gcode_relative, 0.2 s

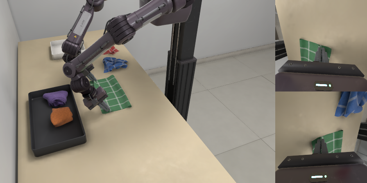R 429 -80 20, -53 0 -85, -85 0 53, 2. L 429 205 20, -53 0 -85, 85 1 -53, 2. Base. Camera 620 1109 803, -30 -75 -60, -93 37 0

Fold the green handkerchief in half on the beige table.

T1 G91 G1 X1.0 Y-0.5 Z2.0 A0.0 B0.0 C0.0 S11.8
T2 G91 G1 X0.7 Y0.0 Z2.0 A0.0 B0.0 C0.0 S11.8
